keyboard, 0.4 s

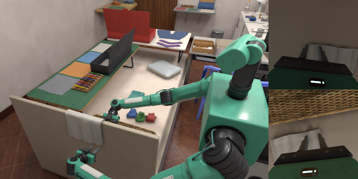R -196 969 895, -33 43 -84, 93 -1 -36, 35. L -245 978 759, 33 42 85, -93 0 36, 35. Base. Camera 1150, 0 57 82, 100 0 0

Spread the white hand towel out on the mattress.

R> a7 f9 s25 L> d8 r3 w24
